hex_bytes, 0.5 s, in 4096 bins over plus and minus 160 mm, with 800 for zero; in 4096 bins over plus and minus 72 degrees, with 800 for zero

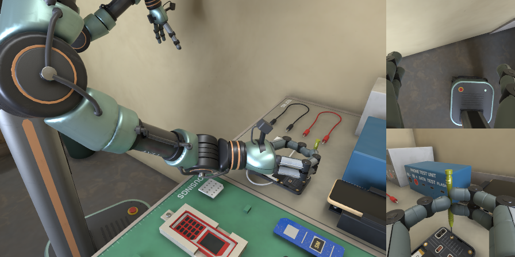R 252 319 427, 100 2 2, 2 -1 -100, 0, tips 0 -9 129, 12 7 132, -12 7 132. L -98 238 1097, 31 93 20, 54 0 -84, 126, tips 0 75 145, 12 -74 147, -12 -74 147. Base. Camera 398, 0 51 86, 100 0 0

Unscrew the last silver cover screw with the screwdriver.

7FE7E37FEA8D8087F8FFF8008008008008008008008008008008047FF800800800000800800800800800800800800800800800800
